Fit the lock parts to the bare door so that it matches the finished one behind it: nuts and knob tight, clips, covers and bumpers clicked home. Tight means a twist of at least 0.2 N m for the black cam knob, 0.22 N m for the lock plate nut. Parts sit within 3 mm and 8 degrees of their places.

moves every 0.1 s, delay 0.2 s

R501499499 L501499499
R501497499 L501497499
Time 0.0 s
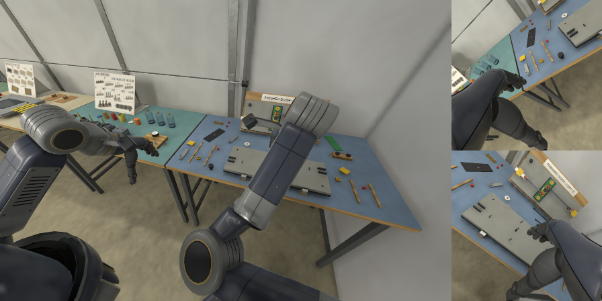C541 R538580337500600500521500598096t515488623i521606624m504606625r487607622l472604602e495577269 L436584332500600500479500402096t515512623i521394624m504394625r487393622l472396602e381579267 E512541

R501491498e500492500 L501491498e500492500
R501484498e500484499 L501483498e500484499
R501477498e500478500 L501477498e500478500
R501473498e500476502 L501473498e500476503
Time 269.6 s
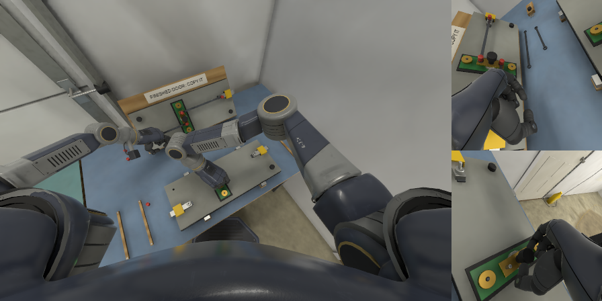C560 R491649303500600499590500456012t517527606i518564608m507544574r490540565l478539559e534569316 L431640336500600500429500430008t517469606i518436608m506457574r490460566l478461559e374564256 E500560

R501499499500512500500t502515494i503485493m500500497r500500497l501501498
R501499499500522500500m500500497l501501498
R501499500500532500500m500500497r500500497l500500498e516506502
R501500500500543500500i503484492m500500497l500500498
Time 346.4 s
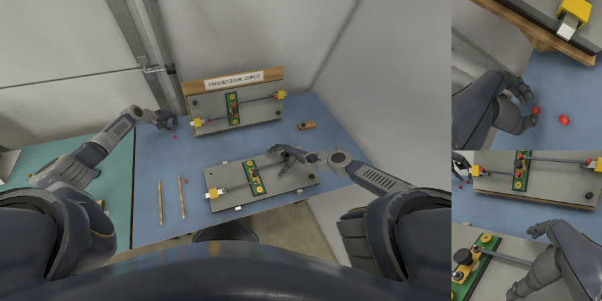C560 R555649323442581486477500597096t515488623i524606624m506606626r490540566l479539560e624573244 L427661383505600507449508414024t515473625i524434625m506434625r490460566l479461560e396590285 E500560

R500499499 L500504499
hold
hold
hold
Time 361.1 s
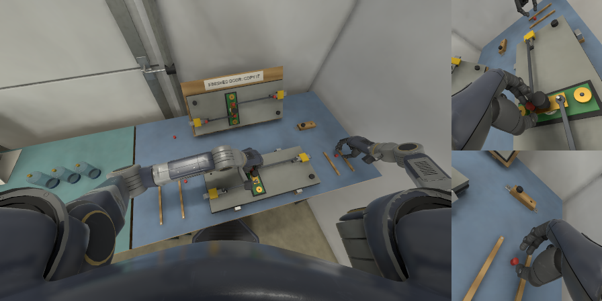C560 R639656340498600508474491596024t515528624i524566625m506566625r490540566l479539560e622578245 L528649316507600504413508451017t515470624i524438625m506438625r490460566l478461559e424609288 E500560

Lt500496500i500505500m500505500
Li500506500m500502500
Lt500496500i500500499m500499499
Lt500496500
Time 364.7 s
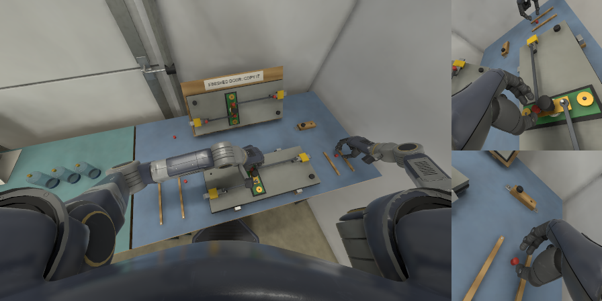C560 R639657340498600508474491596024t515528624i524566625m506566625r490540566l479539560e622579246 L528644316507600504413508451021t515471624i524435625m506435625r490460565l479461559e425608290 E500560

R499512499
R499509499
R499505499e500500504
Re501498503
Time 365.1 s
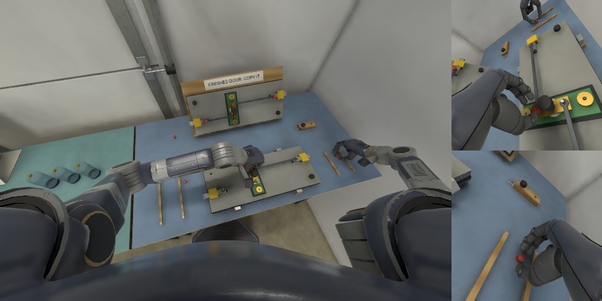C560 R640663339497600508474491596024t515528624i524566625m506566625r490540566l479539560e620583247 L528644316507600504413508451021t515471624i524435625m506435625r490460566l479461559e425608290 E500560

R499499499
hold
hold
Rt500503500i500496500m500496500
Rt500504500m500495500
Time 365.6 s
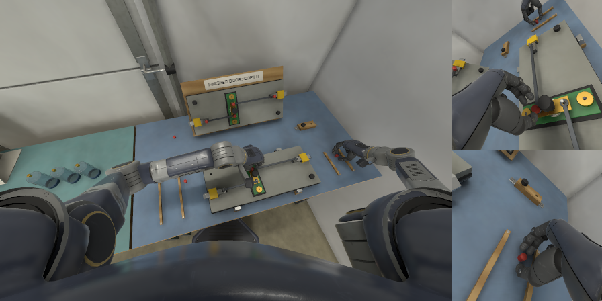C560 R639664339498600508474491596024t515528624i524566625m506566625r490540566l479539560e620582248 L528644316507600504413508451021t515471624i524435625m506435625r490460566l479461559e425608290 E500560

Ri500495500m500495500
Rt500504500i500495500m500495500
Ri500495500m500495500
Rt500503500i500495500m500494500
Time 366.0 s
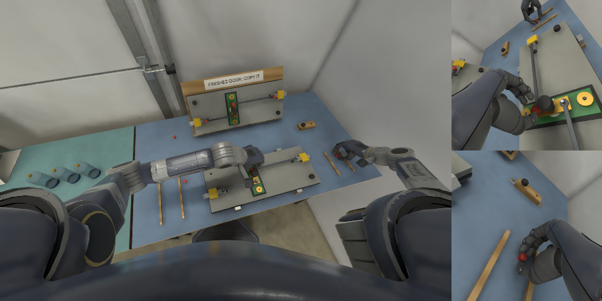C560 R639664339498600508474491596014t515532624i524561625m506561626r490540566l479539560e620582248 L528644316507600504413508451021t515471624i524435625m506435625r490460566l479461559e425608290 E500560

Rt500503500i500495500m500494500
Rt500501500i500495500m500494499
Ri500499500m500498499
Rt501506498i499498499m500498498r500501499l500500499
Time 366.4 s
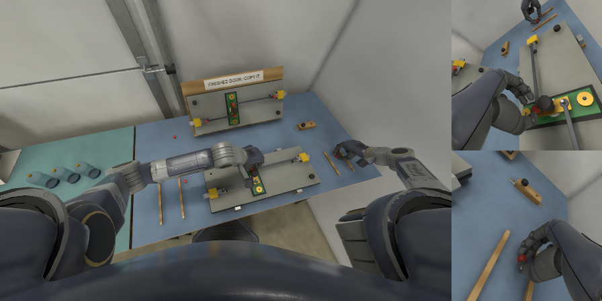C560 R639664340498600508474491596008t515533625i524556626m506555626r490540566l479539560e620582248 L528644316507600504413508451021t515471624i524435625m506435625r490460566l479461559e425608290 E500560

Rt501511497i499498498m500497498r500500497l501500497
Rt501510497
Ri499495499r500500497
Rm499496498r500500497l501501497
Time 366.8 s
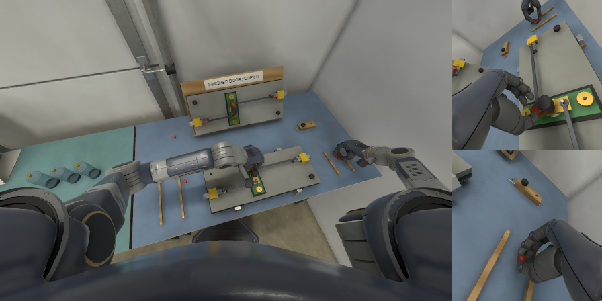C560 R639664339498600508474491596006t516535624i524557625m507555625r490540564l479539557e620582248 L528644316507600504413508451021t515471624i524435625m506435625r490460566l479461559e425608290 E500560

Rt500507498i499494498
R499498499r500500497 L498498500t500502500i500499500m500499500
R499496499t499505499i499496498m500497499r500500497l500500498 L493494503501499500500
R499493499r500501498 L486490506
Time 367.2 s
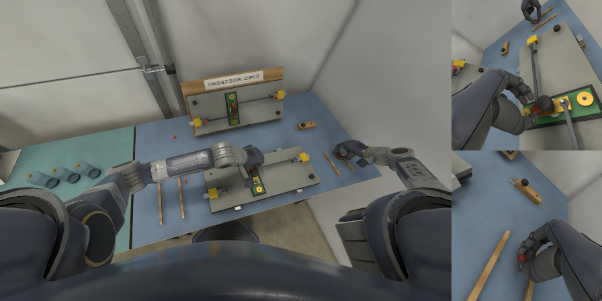C560 R639664340498600508474491596006t516535624i524556625m506554625r490540561l479540555e620582248 L528643316507600504413508451022t515471624i524435625m506435625r490460566l479461559e424607290 E500560

R499488499l500501499 L477491510500498500500
R499483499m500498499r499502499l500501499 L469495515
R499478499 L458497521500497500500e469490490
R498474499 L450498525500496500500e464487486
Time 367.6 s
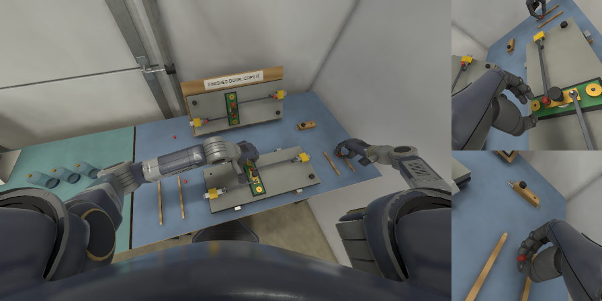C560 R639659340498600508474491596006t515534624i524556625m506554625r490541559l479541553e621580246 L519640321507600505415508449024t515473624i524434625m507434626r490460566l479461559e417606288 E500560

R495470498 L446499527500496500500e464485483
R489467497500498500500 L444500528500496500500e466484483
R474469495500493500500 L442500529500496500500
R459474492500489500500e504481488 L442499529500496500500
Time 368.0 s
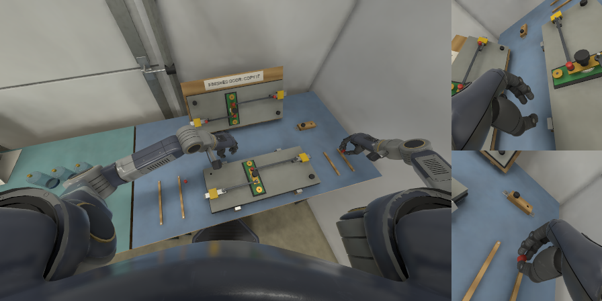C560 R637647339498600508473491596006t515534624i524556625m506555625r490542558l479541553e624571242 L496640333507600505418509443024t515473624i524434625m507434626r490460566l479461559e401600280 E500560

R450483491500487500500e503484492 L443499529500495500500
R446492490500486500500t501507498e501491494 L443500529500495500500
R444497490500486501500t501508498m500497499e501494499 L443500530500496500500
R444499490500486501500t501507498r500501499 L443500529500496500500
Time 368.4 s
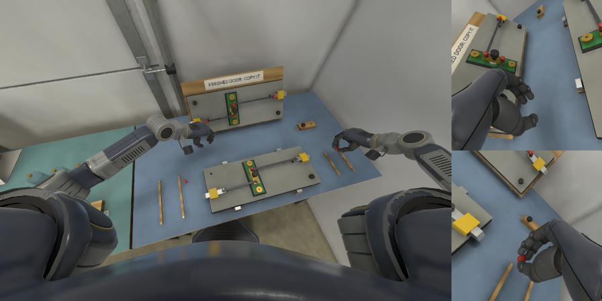C560 R617639336497600508456492589006t515534624i524556625m506555625r490542558l479541553e626565237 L471640347507600506422509438024t515473624i524434625m507434626r490460566l479461559e391593274 E500560

R446500491500486501500t501506498m500498499r500501500 L443500529500495500500
R449501491500487501500e501499507 L443502528500495500500
R457501492500489500500 L446508527500496501500
R467503493500491500500 L452515524500497501500
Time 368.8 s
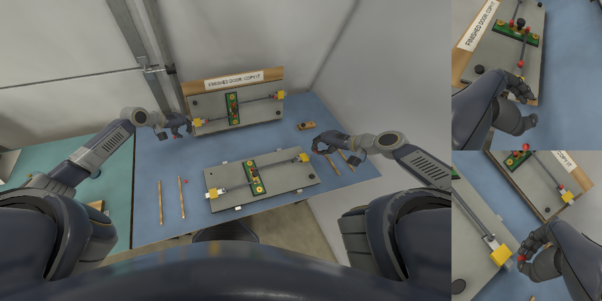C560 R593639332494600507438491578006t515534624i524556625m506555625r490542558l479541553e626563238 L446640360507600506427509433024t515473624i524434625m507434626r490460566l479461559e388590271 E500560

R476507495500494501500 L467523517500498500500
R483509496500496501500 L481528509500498500500e509508505
R492506497 L492528503e508508503
R498502498500499500500 L498524499e507508502
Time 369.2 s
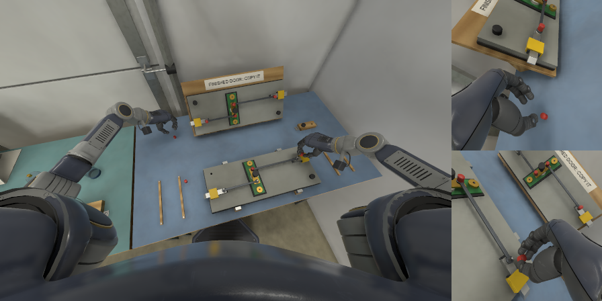C560 R582642330494600506431491571006t515534624i524556625m506555625r490543558l479541553e626565241 L431650368507600506429509430024t515473624i524434625m507434626r490460566l479461559e391592274 E500560

L501513498
hold
L500500499
hold
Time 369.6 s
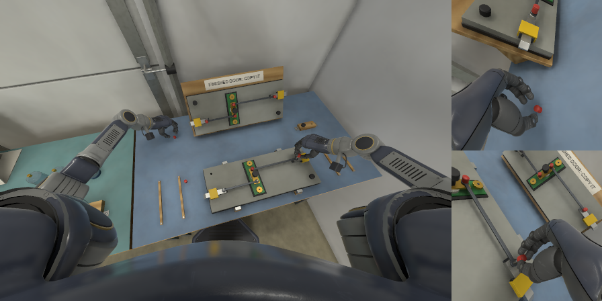C560 R581643330494600506430491571006t515534624i524556625m506555625r490543558l479541553e626565241 L430657368506600506429509430024t515473624i524434625m507434626r490460566l479461559e393595274 E500560

hold
hold
R501500499
L501498499
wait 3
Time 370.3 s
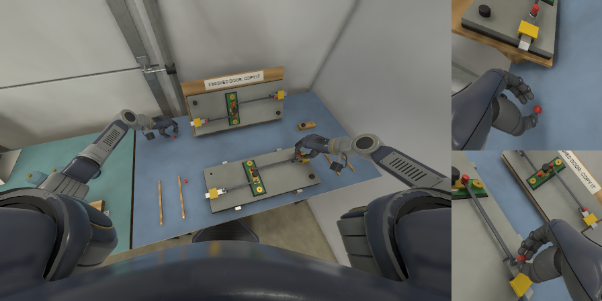C560 R582643330493600506430491571006t515534624i524556625m506555625r490543558l479541553e626565241 L430656368506600506429509430024t515473624i524434625m507434626r490460566l479461559e393595274 E500560

R499502500
R499505500
R499505499
R499504499
R500504499
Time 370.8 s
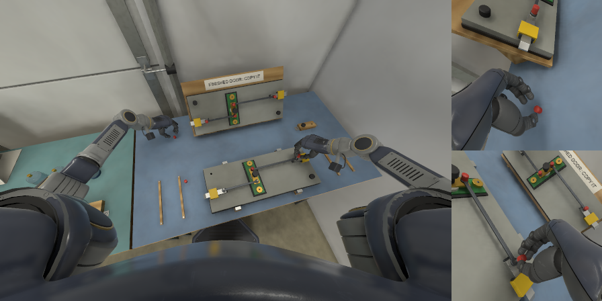C560 R581645330493600506430491571006t515534624i524556625m506555625r490543558l479541553e626567242 L430656368506600506429509430024t515473624i524434625m507434626r490460566l479461559e393595274 E500560

R500504499
R500503499
hold
hold
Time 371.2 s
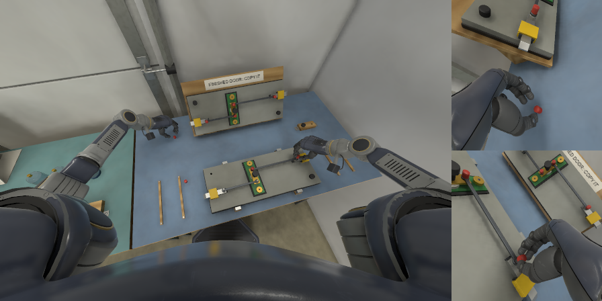C560 R581646330494600506430491571006t515534624i524556625m506555625r490543558l479541553e626568242 L430656368506600506429509430024t515473624i524434625m507434626r490460566l479461559e393595274 E500560

hold
R500502499
R500505499
Re500501501
hold
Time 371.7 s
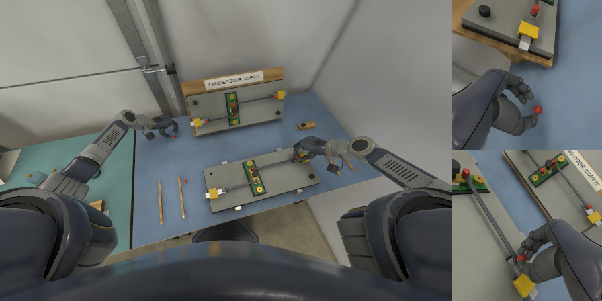C560 R581648330493600506430491571006t515534624i524556625m506555625r490543558l479541553e625569242 L430656368506600506429509430024t515473624i524434625m507434626r490460566l479461559e393595274 E500560

hold
R499500499t500504499i500497499m500499500
Rt500501500i500499500
Rt500499500i500501500m500501500
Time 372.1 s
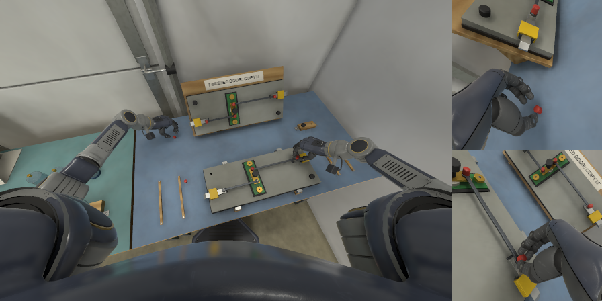C560 R581648330494600506430491571006t515534624i524556625m506555625r490543558l479541553e625569242 L430656368506600506429509430024t515473624i524434625m507434626r490460566l479461559e393595274 E500560

R500499499t500498500i500503500m500502500
Rt500497500i500504500m500504500
Rt500496500i500505500m500505500
Rt500495500i500507500m500509500r500498503l500499502
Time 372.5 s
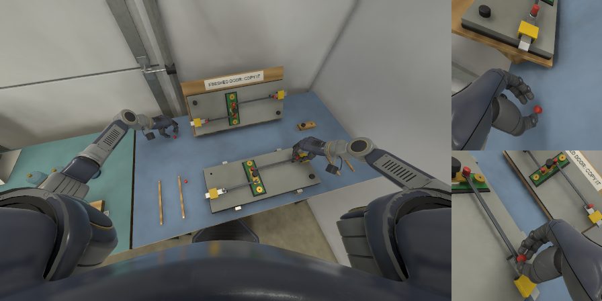C560 R581648330494600506430491571011t515532624i524559625m506557625r490543558l479541553e625569242 L430656368506600506429509430024t515473624i524434625m507434626r490460566l479461559e393595274 E500560

Rt500497500r500498504
Rr500499502l500499505
Rr500500502
Rr500500502l501499504
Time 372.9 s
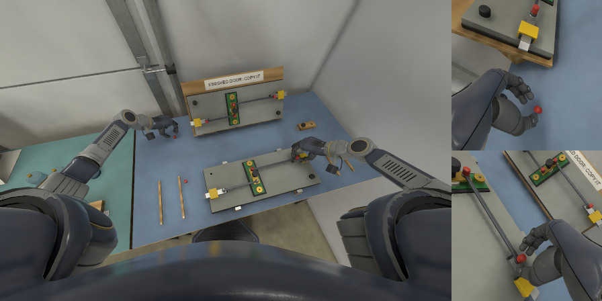C560 R581648330494600506430491571022t515528624i524565625m506565625r490541561l478540555e625569242 L430656368506600506429509430024t515473624i524434625m507434626r490460566l479461559e393595274 E500560

hold
R500497499r500500502
R500493499r500500502l500500501
R499489499r500500502
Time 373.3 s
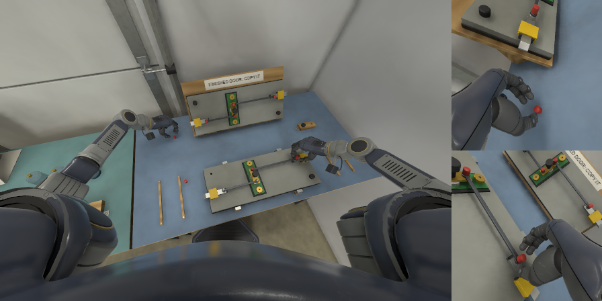C560 R581648330494600506430491571023t515528624i524566625m506566625r490541563l479539559e625569242 L430656368506600506429509430024t515473624i524434625m507434626r490460566l479461559e393595274 E500560

R496489501r500500502
R494492504e502492508
R493496506e501496511
R493499506e500500510
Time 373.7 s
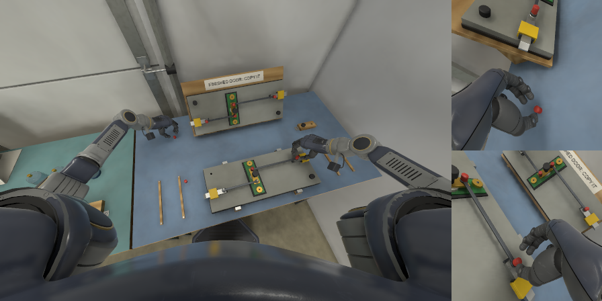C560 R580643331494600506430491571023t515528624i524566625m506566625r490541566l478539560e626565243 L430656368506600506429509430024t515473624i524434625m507434626r490460566l479461559e393595274 E500560

R495502504e500501507
R498505501e499504505
R500507499e499505502
R500508498e499506500
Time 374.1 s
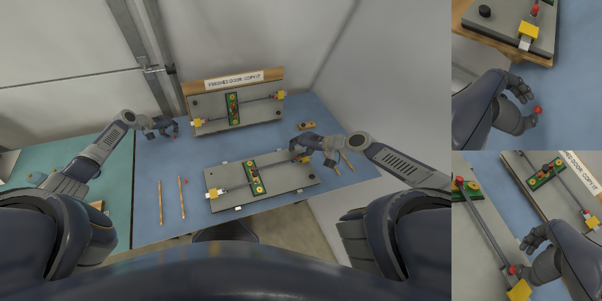C560 R578644333494600506430491571023t515528624i524566625m506566625r490541566l478539560e626566246 L431656368506600506429509430024t515473624i524434625m507434626r490460566l479461559e393595274 E500560

R500511498e498509501
R500513499e498510501
R499513500e498509501
R499512500t501498502e498509500
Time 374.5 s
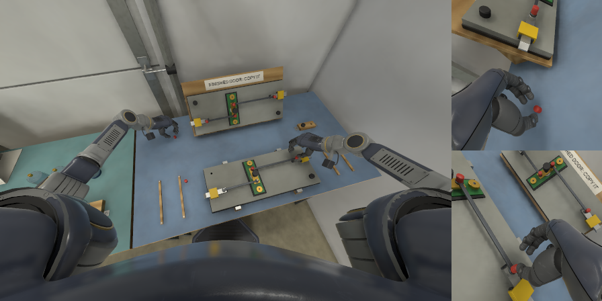C560 R579645334494600506430491571022t515529623i524566625m506566625r490541566l478539560e626567248 L431656369506600506429509430024t515473624i524434625m507434626r490460566l479461559e393595275 E500560

R500507500e499506498
R500501499e500502496
R500497498e500501495
R502494495t500498501e500500492
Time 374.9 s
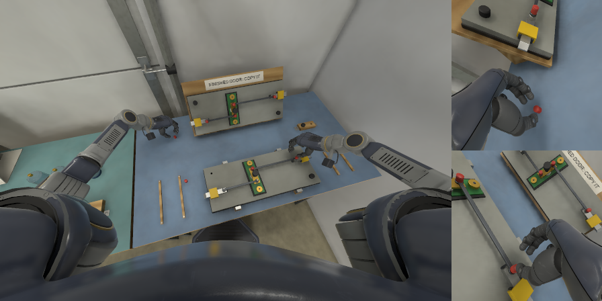C560 R578645333494600505430493571022t515528625i524566625m506566625r490541566l478539560e626565248 L431657369506600506429509430024t515473624i524434625m507434626r490460566l479461559e393595275 E500560

R506495490e500501487
R509499487t500500499e500501485
R507507490501500500500t500501499
R504512496 L500500500
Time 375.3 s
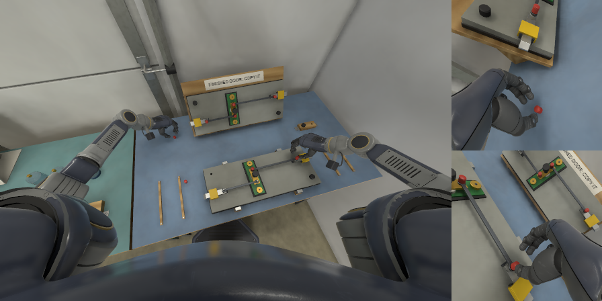C560 R581644330494600506430491571024t515527625i524566625m506566625r490541566l478539560e626565242 L430656368506600506430509430024t515473624i524434625m507434626r490460566l479461559e393594274 E500560

R501511499
R500507499
hold
hold
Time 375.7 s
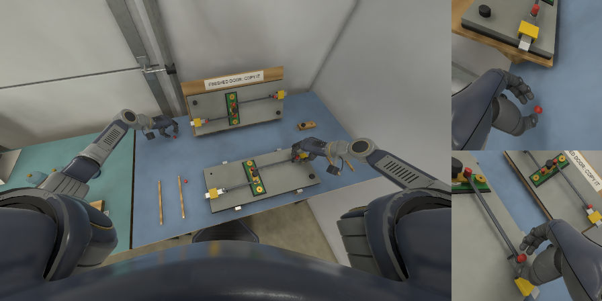C560 R581648329494600506430491571023t515528624i524566625m506566625r490541566l478539560e625569241 L430656369506600506429509430024t515473624i524434625m507434626r490460566l479461559e393594274 E500560

R500499499
hold
Rt500505500i500496500m500495500
Ri500495500
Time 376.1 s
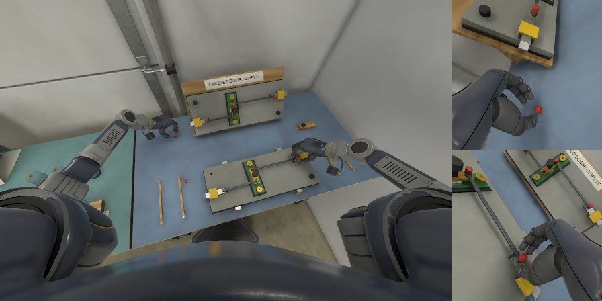C560 R582648329494600506430491571023t515528624i524566625m506566625r490541566l478539560e625569241 L430656369506600506429509430024t515473624i524434625m507434626r490460566l479461559e393594274 E500560

Rt500505500i500495500m500494500
Rt500505500i500495500m500494500
Rt500505500i500495500m500494500
Rt499505500i500495500m500494500
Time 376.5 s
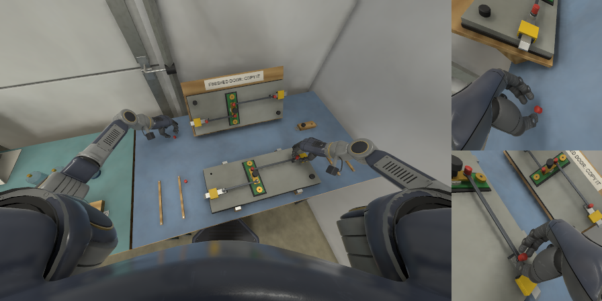C560 R582648329494600506430491571012t516533625i524560625m506560626r490541566l478539560e625569241 L430656369506600506429509430024t515473624i524434625m507434626r490460566l479461559e393595274 E500560

Rt499500500i500494500m500499499
Rt500504498i499498499m500497498
Rt501510496i499497498m500495497r500500498l501501498
Rt502514496i498497498m499494498r500500497
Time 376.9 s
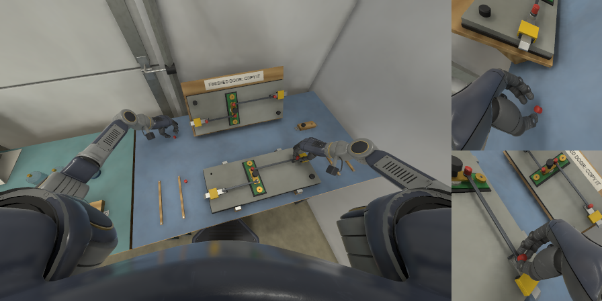C560 R582648329494600506430491571008t515534625i525556626m506557626r490541566l478539560e625569241 L430656369506600506429509430024t515473624i524434625m507434626r490460566l479461559e393595274 E500560

Rt501510497m499495498l501500497
Rr500500497l501500497
Rr500500497
Rl500500498
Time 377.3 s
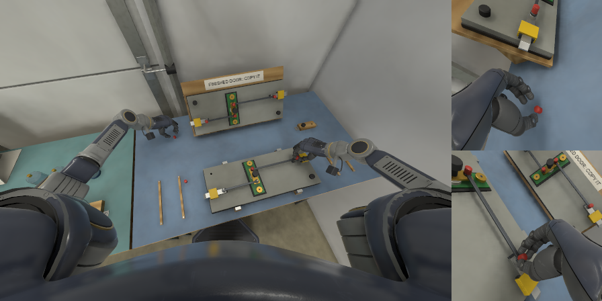C560 R582648329494600506430491571006t515536624i524558626m506557626r490541563l479539557e625569241 L430656369506600506429509430024t515473624i524434625m507434626r490460566l479461559e393595274 E500560

Rr500500497l500500498
hold
R500498499i499495498m500495497r500501497l500501498
R500497499t501509497m500494497l500501498
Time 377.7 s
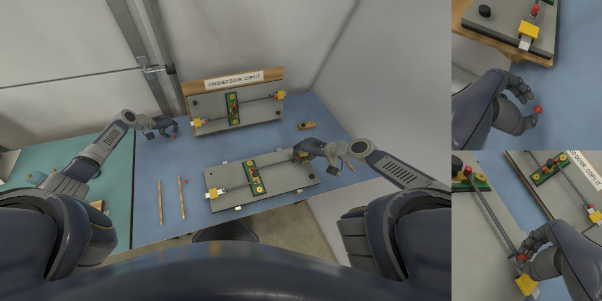C560 R582648329494600506430491571006t515536624i523557626m506557626r490540559l479539554e625569241 L430656369506600506429509430024t515473624i524434625m507434626r490460566l479461559e393595274 E500560

R500496499r500501498
R500496499t501510497m500495498l500501498
Rt501511497i499494498m500494498r499501499
Rt501512496m500494497r499501499l500501499
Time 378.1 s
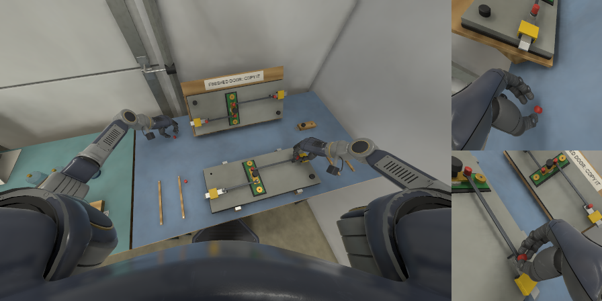C560 R582648329494600506430491571006t515536624i523557625m506556625r490541557l479541552e625568241 L430656368506600506429509430024t515473624i524434625m507434626r490460566l479461559e393594274 E500560

hold
Rm500493497r500501499
Rt501509497i499495498m500495498
R499500499t500503499i500498499m500498499
R499502498t500499500i500501500m500501500r500499500
Rt500498500i500502500m500503500
